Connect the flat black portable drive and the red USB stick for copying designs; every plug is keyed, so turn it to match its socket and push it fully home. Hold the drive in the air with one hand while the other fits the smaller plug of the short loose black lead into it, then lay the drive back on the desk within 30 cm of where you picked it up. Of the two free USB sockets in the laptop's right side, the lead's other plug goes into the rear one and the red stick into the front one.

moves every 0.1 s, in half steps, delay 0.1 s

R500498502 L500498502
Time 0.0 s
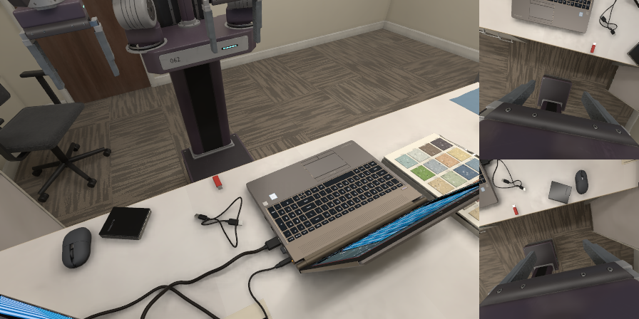C544 R407557384500600500407500462110e409480448 L492558419500600500407500462110e495481482

R502502502 L500502502
R502512504e500514500 L502514504e500514500
R502526504e500530502 L502528504e500530502
R500540502e500542502 L502540502e500542502
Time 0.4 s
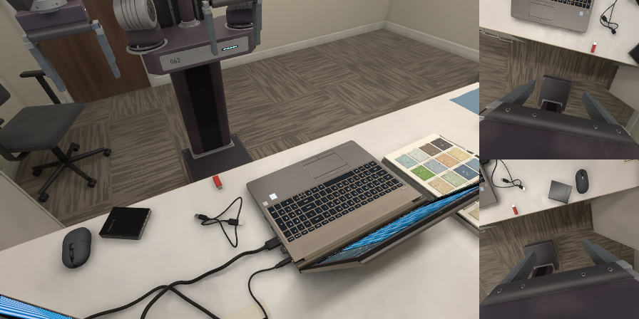C544 R407559384500600500407500462110e409481447 L492560419500600500407500462110e495482482

R500550502e500544500 L500550502e500544500
R500550502e500544500 L500552502e500544500
R502546502e500544500 L500548502e500544500
R502542502e500544500 L500542502e500544500
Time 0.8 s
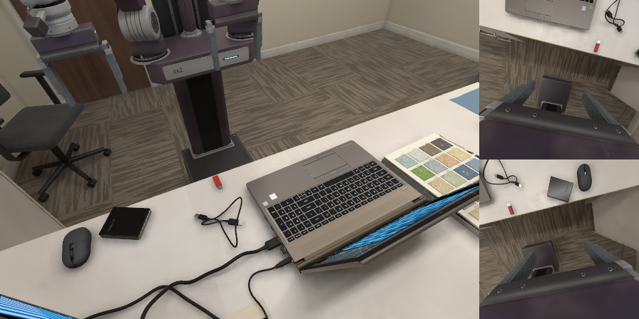C544 R407570384500600500407500462110e409490447 L492571419500600500407500462110e495491482

R500540504e500544500 L502540504e500542502
R500538504e500542502 L502538504e500542502
R500540504e500542502 L500540502e500542500
R502542502e500542500 L500542502e500542500
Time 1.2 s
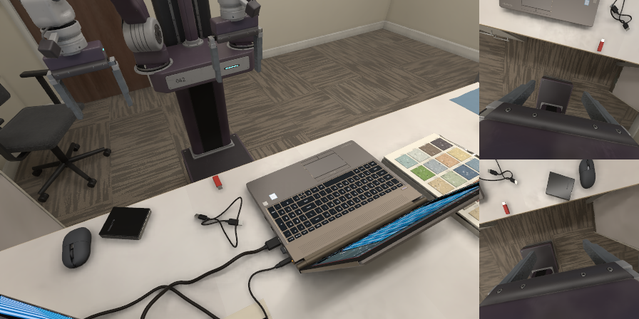C544 R407578384500600500407500462110e409500447 L492578419500600500407500462110e495500482

R502540502e500542500 L500540502e500542500
R502538502e500542500 L502538502e500542502
R500534502e500542502 L502534502e500542502
R500526502e500540502 L502526502e500540502
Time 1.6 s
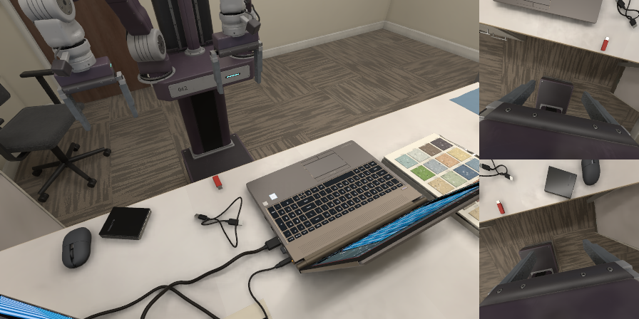C544 R407588384500600500407500462110e409508447 L492588419500600500407500462110e495509482

Re500524502 L500514502e500524502
hold
hold
hold
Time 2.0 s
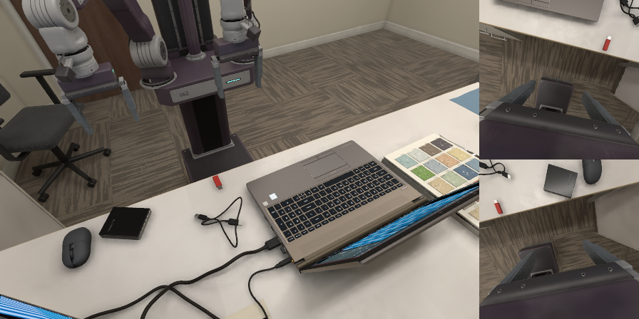C544 R407590384500600500407500462110e409514447 L492591419500600500407500462110e495514482

hold
R512506493496496498495
R525514482492490493481
R546526463489480487500
R565536448485474483468
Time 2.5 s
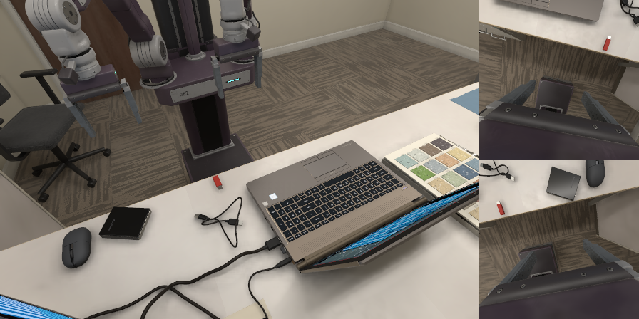C544 R410592382502600498409501459105e410514447 L492591419500600500407500462110e495514482

R580544435479468479500
R589548430477464476485
R589546430477464476500
R587544431477466476487
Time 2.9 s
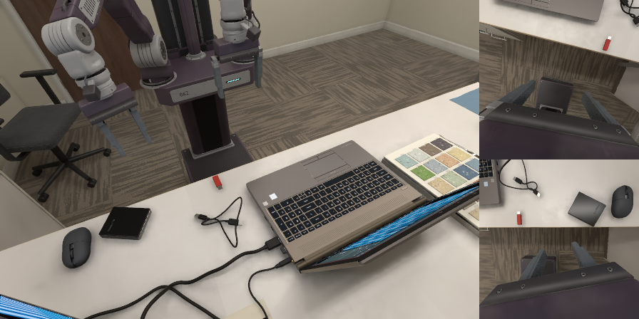C544 R425601369517598488421507440058e411518439 L492591419500600500407500462110e495514482

R584544433476466474500
R584544433476466474496
R587544429476466474500
R591544430476464474500
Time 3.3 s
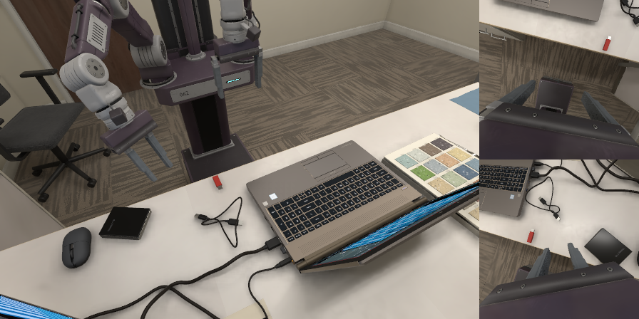C544 R442611355537591481439508421041e414528428 L492591419500600500407500462110e495514482

R586542433477466476500
R576536441479470479500
R557526458483478483500
R538516474487486487500 L500498504
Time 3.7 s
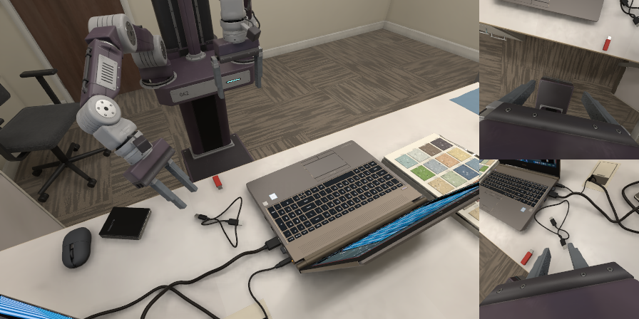C544 R459620341555581480461503408041e416546415 L492591419500600500407500462110e495514482

R519506487
hold
hold
hold
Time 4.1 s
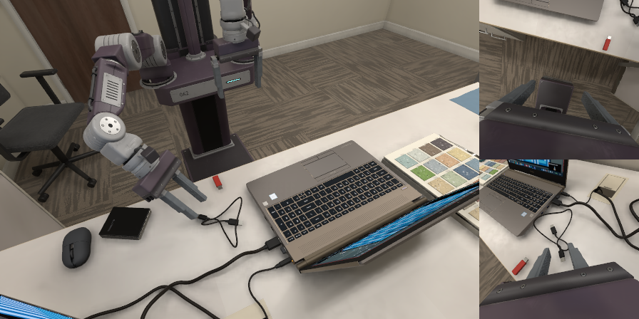C544 R464623337561577479467500405041e417553412 L492591419500600500407500462110e495514483

hold
hold
R502496502
hold
hold
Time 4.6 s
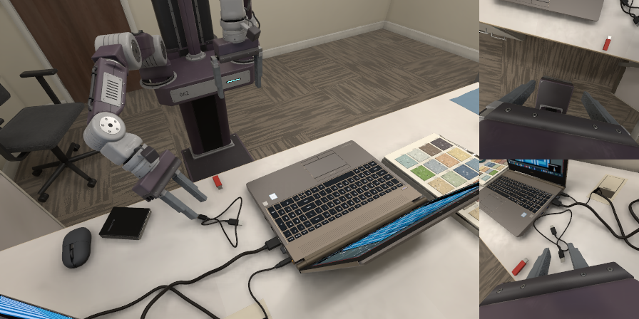C544 R464622337561577479467500406041e417553412 L492591419500600500407500462110e495514482

hold
R502504502
R504514500500498500500
R508526499
R512534499
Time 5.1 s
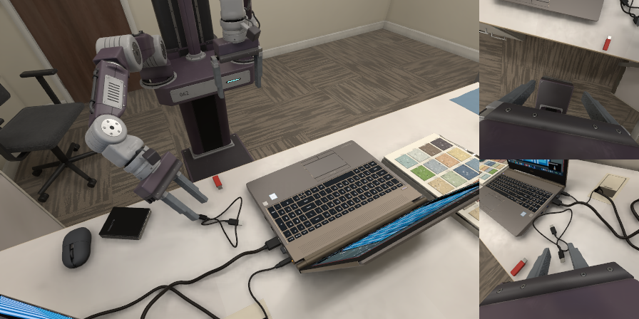C544 R465624336561577479468500405041e417554412 L492591419500600500407500462110e495514482

R514532499
R512526499
R510514499
R506506500
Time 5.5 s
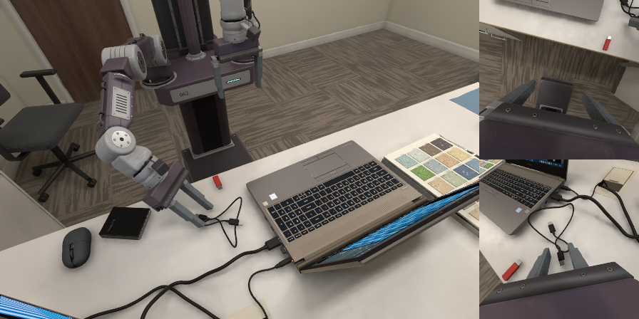C544 R468631336561577480468500405041e419560410 L492591419500600500407500462110e495514482

hold
R502500502
R502498502500498500500
R500498502500498500460
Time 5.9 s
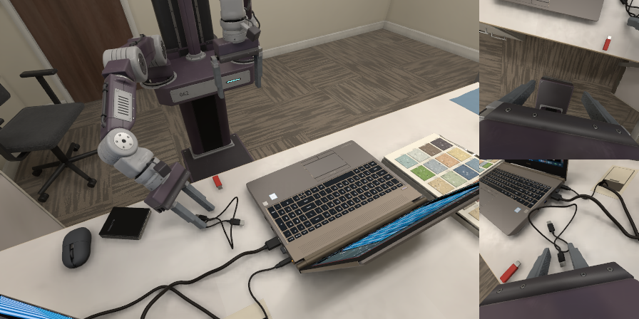C544 R468632335561577480468500405041e419561410 L492591419500600500407500462110e495514482

R500498502498500500460
R500498502498500500463
hold
hold
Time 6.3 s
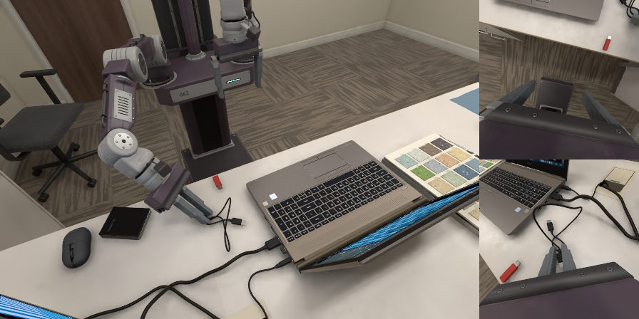C544 R468632335561577480469499405014e419561410 L492591419500600500407500462110e495514482

hold
hold
hold
hold
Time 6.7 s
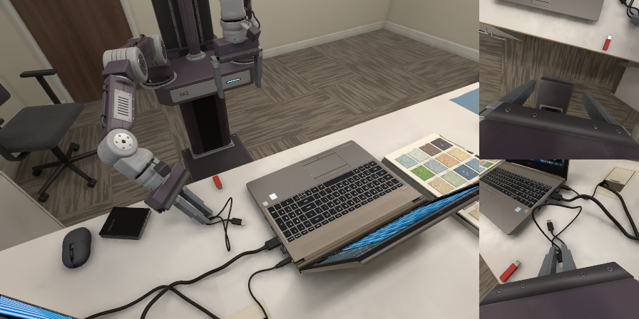C544 R468632335561577480469500405014e419561410 L492591419500600500407500462110e495514482

R500490502
R502482504
R503472508
R509466517500498500500
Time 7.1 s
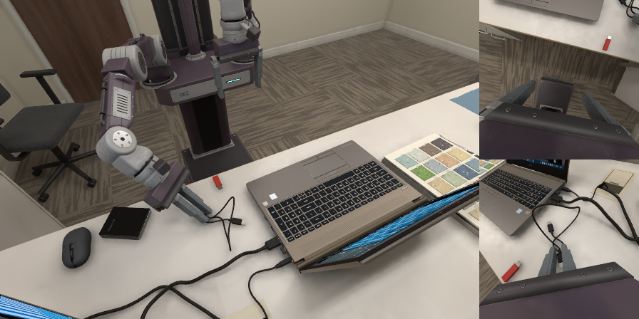C544 R468630336561576480469499405014e419560410 L492591419500600500407500462110e495514482

R518470531500494500500
R529480548500490500500
R536490562502488500500
R539496573502486500500
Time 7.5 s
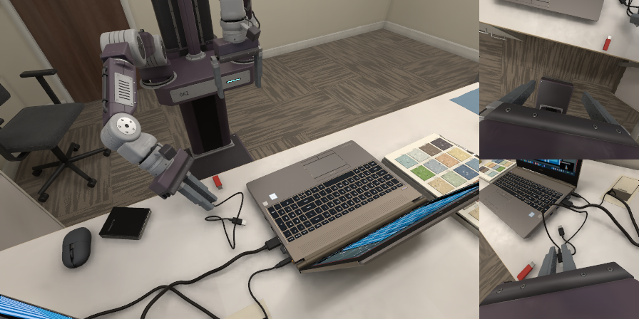C544 R473625343562576482473499404014e420552413 L492591419500600500407500462110e495514482

R541498573500484500500
R542498571500484500500
R540498569502486500500
R540498569502486500500
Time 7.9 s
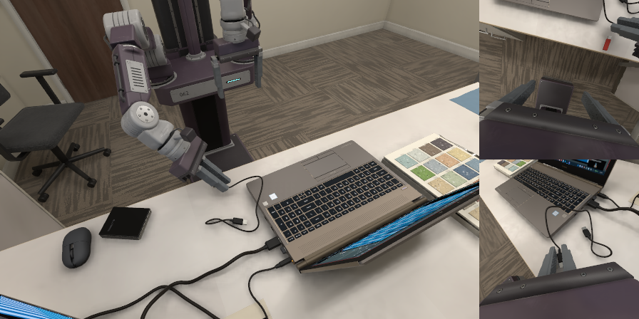C544 R480625355563576488482499402014e425542419 L492591419500600500407500462110e495514482

R538500567500486500500
R536502562500488500500
R527510548502490500500
R516516529
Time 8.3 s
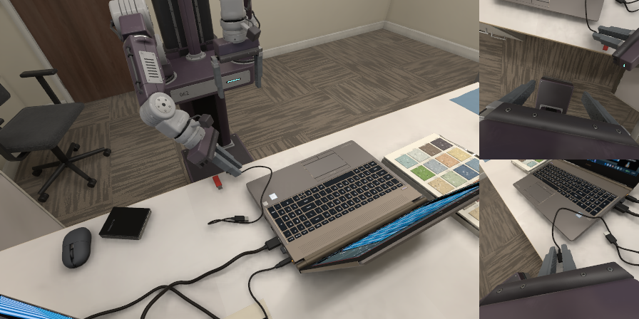C544 R489625370564577494492499400014e429537423 L492591419500600500407500462110e495514482

R507524514
R502526504
R498520502
R498512500
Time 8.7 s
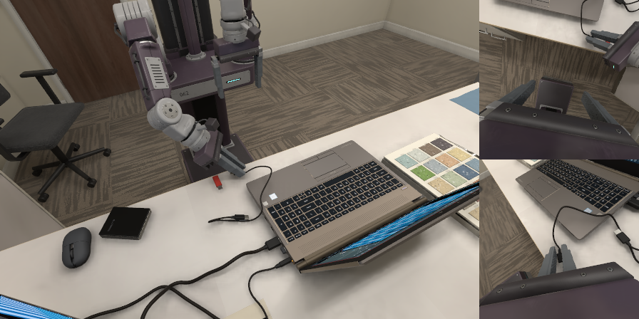C544 R491631372564577496494500400014e430539423 L492591419500600500407500462110e495514482

hold
hold
hold
hold
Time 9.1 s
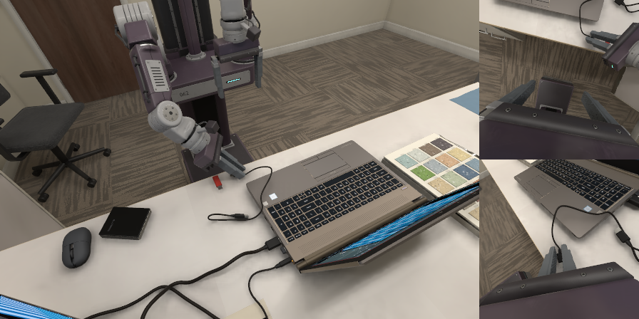C544 R491632372564577496493500400014e430540422 L492591419500600500407500462110e495514482

hold
hold
hold
hold
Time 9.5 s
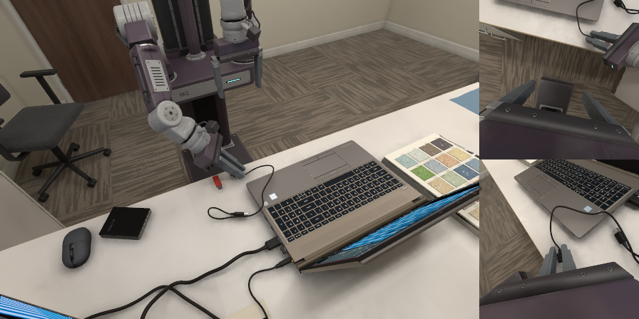C544 R491632372564577496493500400014e431540422 L492591419500600500407500462110e495514482

hold
R500498502500498500520
hold
hold
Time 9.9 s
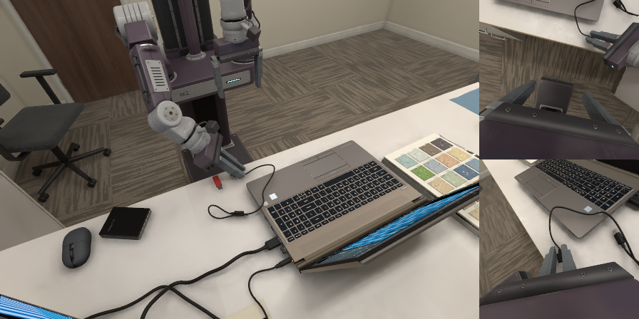C544 R491632372564577496494500400025e431540422 L492591419500600500407500462110e495514482

hold
R498496502
R494486504
R486476501498502500500
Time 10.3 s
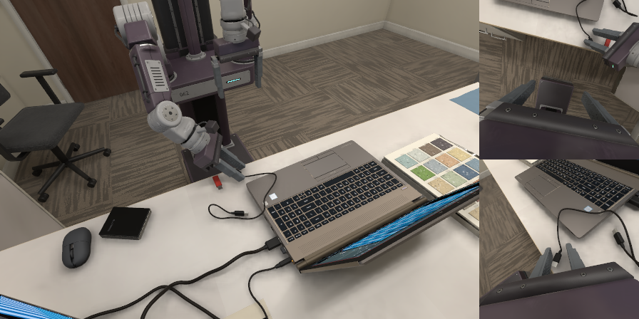C544 R490631372564577496494500400034e430540422 L492591419500600500407500462110e495514482

R474464496498502502500
R461458485496500506493
R438462464491500513500
R420472441487504521486
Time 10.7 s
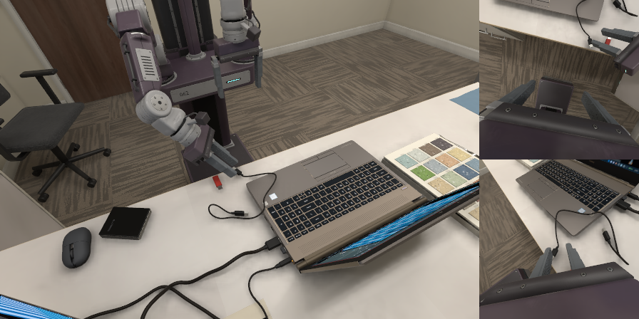C544 R484624370562578494493497400034e427535424 L492591419500600500407500462110e495514482

R405482424482504529500
R399488415480504531493
R399492415480506531500
R401496417478506531495
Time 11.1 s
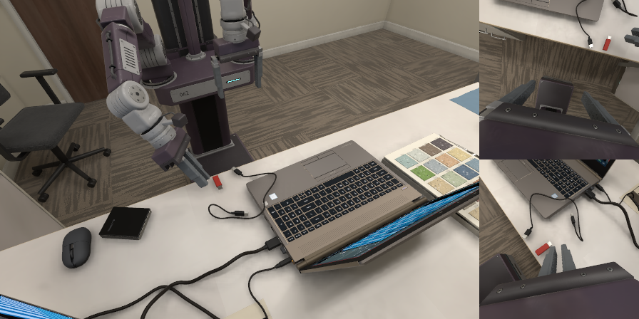C544 R464621354546587483493484402013e422534424 L492591419500600500407500462110e495514482

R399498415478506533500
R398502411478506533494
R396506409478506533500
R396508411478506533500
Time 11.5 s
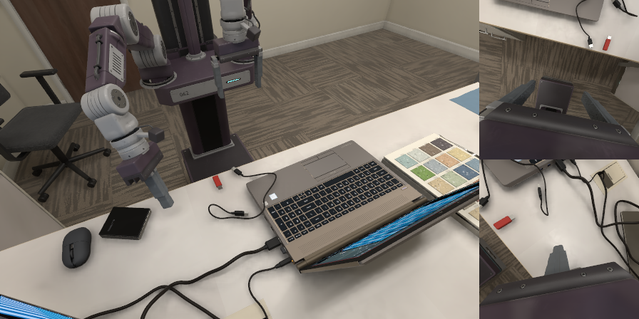C544 R442621336525592468494469405000e418539419 L492591419500600500407500462110e495514482

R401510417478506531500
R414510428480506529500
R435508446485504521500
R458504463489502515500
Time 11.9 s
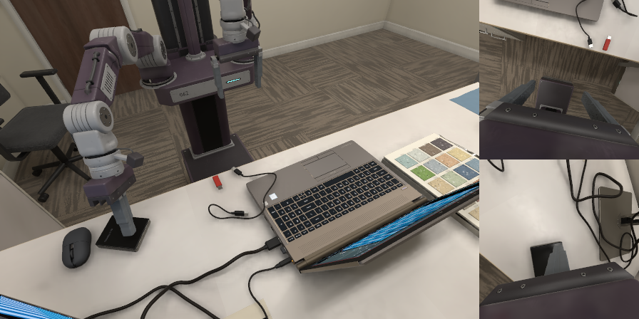C544 R423623320505590456499456410000e415549414 L492591419500600500407500462110e495514482

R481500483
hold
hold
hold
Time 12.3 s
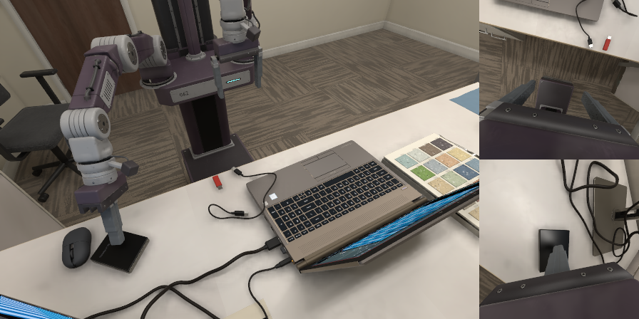C544 R419624317501589453501453411000e414554412 L492591419500600500407500462110e495514482

hold
hold
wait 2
R499498492492506501500
R495500478486512501500
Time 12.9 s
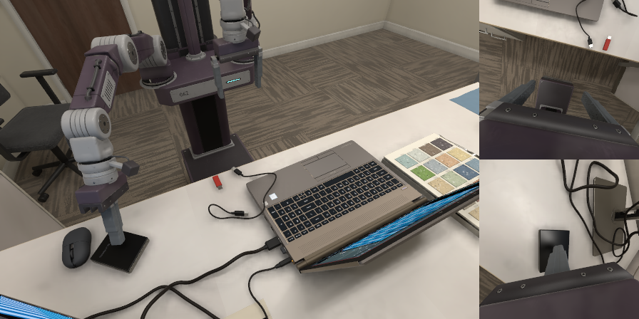C544 R419624317500588453500453412000e415554412 L492591419500600500407500462110e495514482

R491500459476520502500
R488500445468526506500
R486502439464530506500
R488502443464528504500
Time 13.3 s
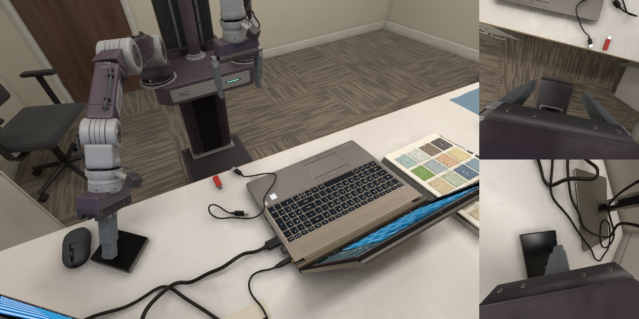C544 R416624307489578439489438423000e417556411 L492591419500600500407500462110e495514482

R493510459474520502500
R497518478484512503500
R500520496
R503518508498500500500
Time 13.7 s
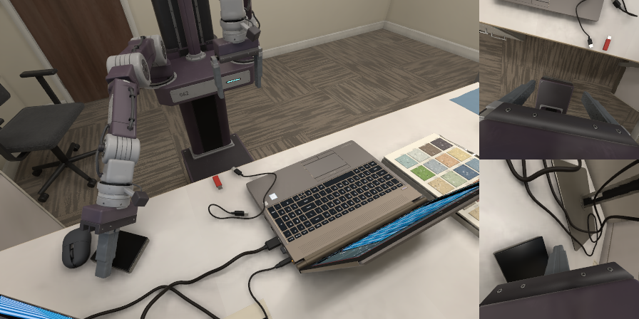C544 R415628300480568429481426435000e420564409 L492591419500600500407500462110e495514482

R509512517504496498500
R513506521508492499500
R521502523512484499500
R526502528516480497500
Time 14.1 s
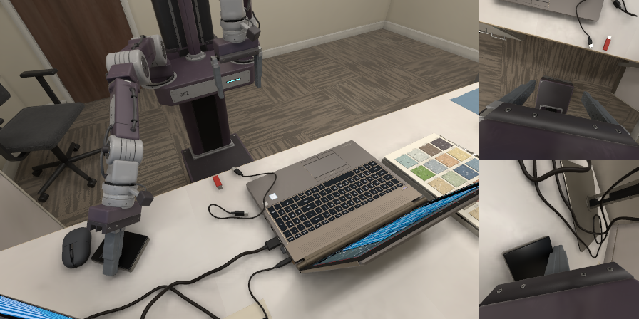C544 R417630303483570431483429432000e420563410 L492591419500600500407500462110e495514482

R528502530518476497500
R530502530520474497500
R530502534522474499500
R530502536522472499500
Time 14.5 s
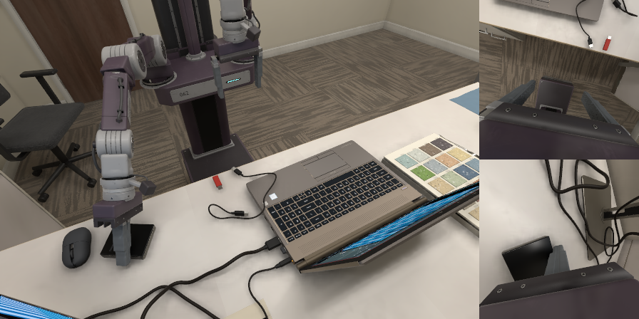C544 R423631308496579439495439421000e419559411 L492591419500600500407500462110e495514482

R527502540522472499500
R525500542520472501500
R523500542516472501500
R523500542514472501500
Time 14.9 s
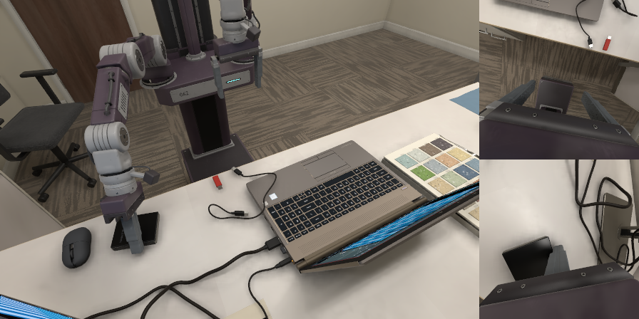C544 R429632316506588452512452413000e418558411 L492591419500600500407500462110e495514482

R519500543512472503500
R517500543510472503500
R515500545510474503500
R511498543508476503500
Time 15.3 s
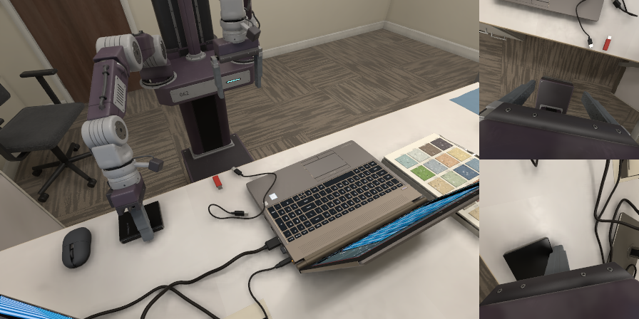C544 R433632324513591461530459414000e417554412 L492591419500600500407500462110e495514482

R510498537506478502500
R508498533504480502500
R504498524504486502500
R503498516502492500500
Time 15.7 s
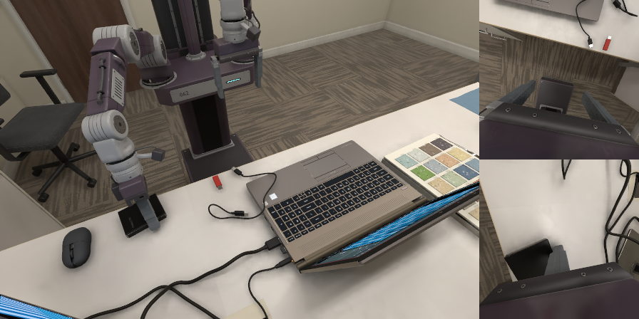C544 R435632332517593467544463418000e417549414 L492591419500600500407500462110e495514482

R501498508502496500500
hold
hold
R500492504 L501508490498496500492
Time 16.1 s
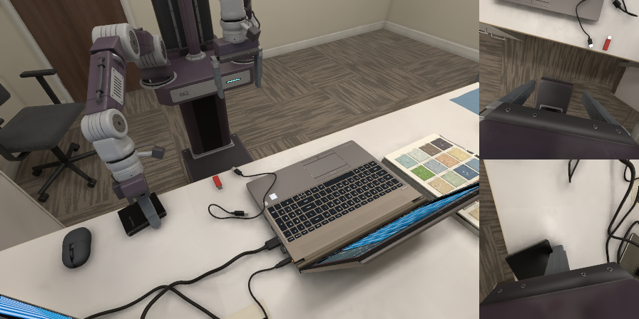C544 R435632333518593469546464419000e417548414 L492591419500600500407500462110e495514482

R500482504500500500510 L500518472496490502470
R498466506500500502500 L497536448494482502500
R493458510501500508540 L495550426490474501465
R485458513505498516540 L494560411488470501500
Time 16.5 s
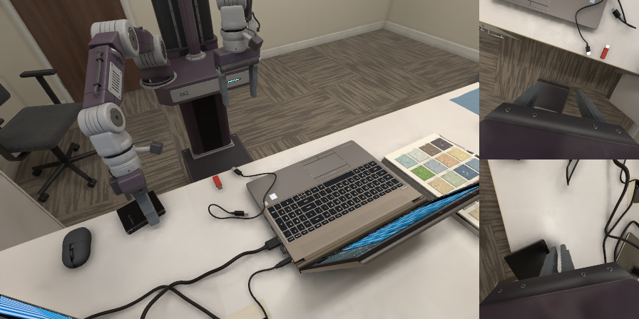C544 R434628333517593468546464419023e417546415 L491596411500600497411498454066e495517477

R477468519508496525540 L494562405488468503485
R469476522510498533540 L496564404486468503500
R466484524512498537532 L496564404486468503495
R466494526512498537500 L496562408486470503500
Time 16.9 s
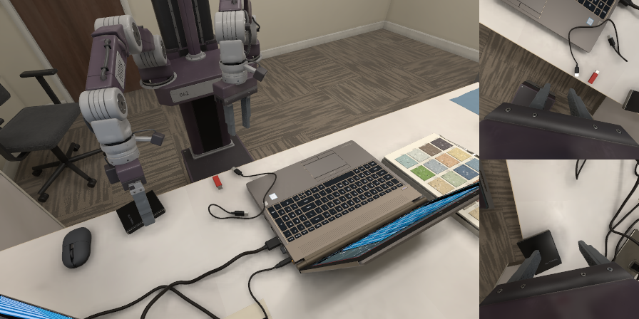C544 R429622337499597475553479418104e419544417 L490610391499600490424493435038e494528463

R466502524512496537500 L496556414486472503500
R473504520510498529500 L496542434488478501500
R483502513507498518500 L499526458492486501500
R491500509501500510500 L499512480
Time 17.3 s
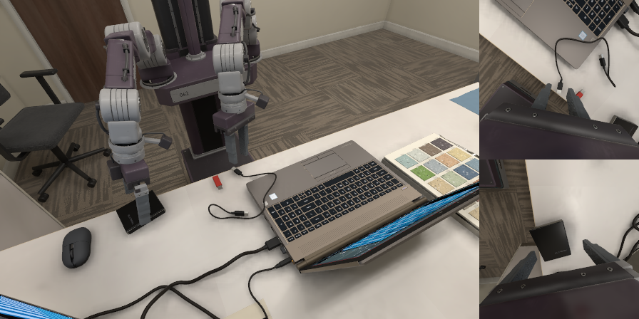C544 R423622341479596482558497418110e424548415 L489621376500599484437487423038e493545451

R498498506500500504500 L500502494496498500500
hold
hold
L500498502500500500500
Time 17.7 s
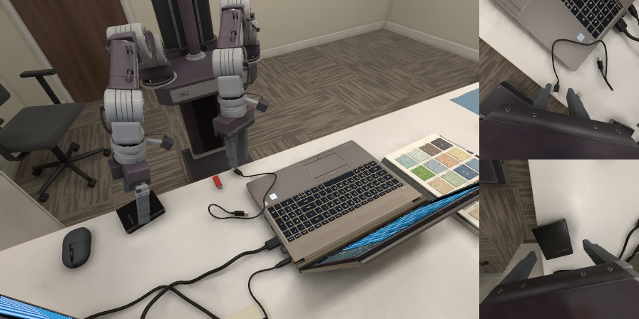C544 R422622341476596482558499418110e425549415 L489622374500598482439486422038e493548450

hold
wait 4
L502496504
hold
hold
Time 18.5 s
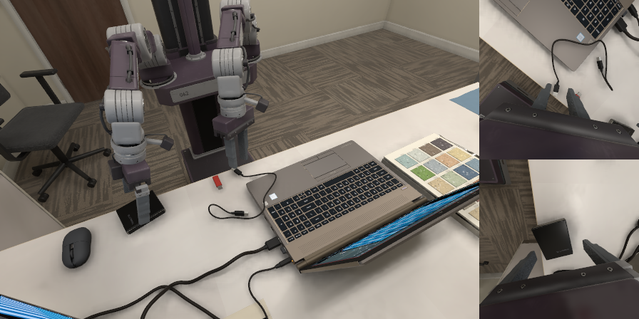C544 R422623341476596483558499418110e425549415 L489622374500598482439486422038e493548450

hold
R498506504 L502508504500500498497
R496516506500498500500 L500520504502500498500
R492526507500496500500 L500534502504502496500
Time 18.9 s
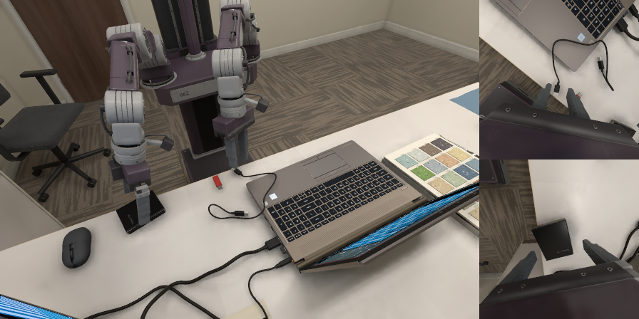C544 R422624341476596483558499419110e425549415 L489623374501598482438487422038e493548450

R490534507500494500500 L500540500504502496500
R490534505 L500538500502502496500
R492528503500498500500 L500530500500500498494
R494518502 L500520502500500498500
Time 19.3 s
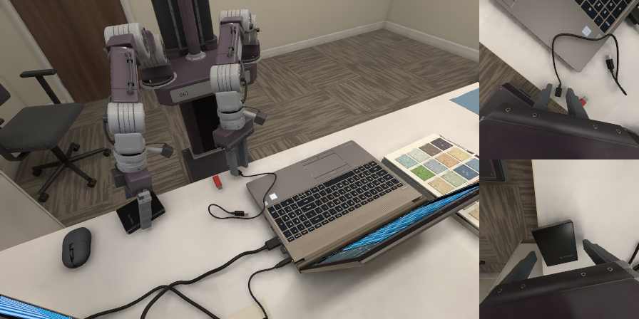C544 R420631342477596482560500420110e424549415 L488631374504599485437491423031e492554447

R498510502 L502512502
hold
L502500502
hold
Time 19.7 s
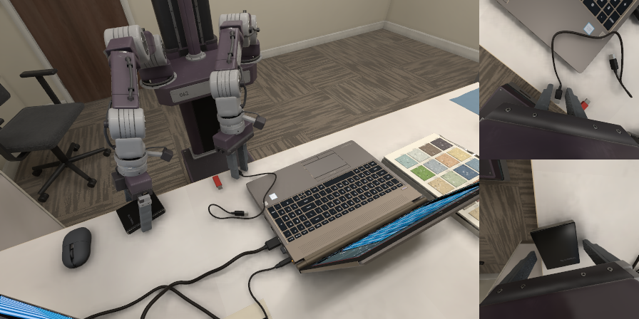C544 R419633342477596482561500420110e423550415 L489633374504599485437491423031e491556447

R500498502500500500460 L500498502500500500469
R500498502500500500460
R500498502500500500460
R502496502500500500460
R502496502500500500490 L502498504
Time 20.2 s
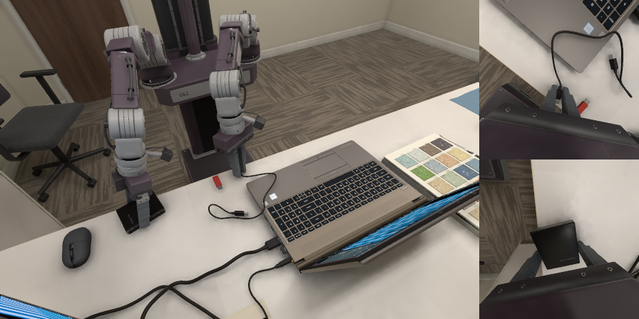C544 R419633342477596482561500420083e423550415 L488633373504599486437491423014e491557446

R502496502500498500490
R500496504500500502490
hold
R500492502500500500500 L500494504
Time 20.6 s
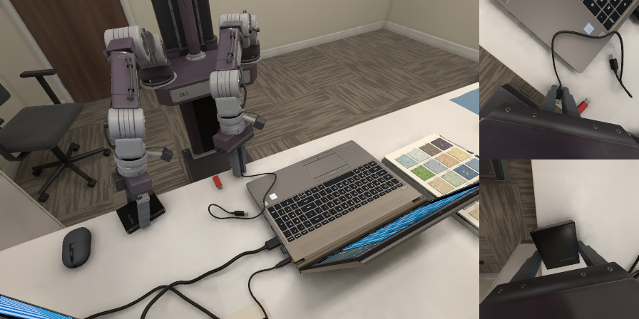C544 R419633342477596482561500421083e423550414 L489633373504599486437491423014e491556447

R502486502 L502486506
R502474502 L501476510
R502462504 L501464512
R500458504 L501462512
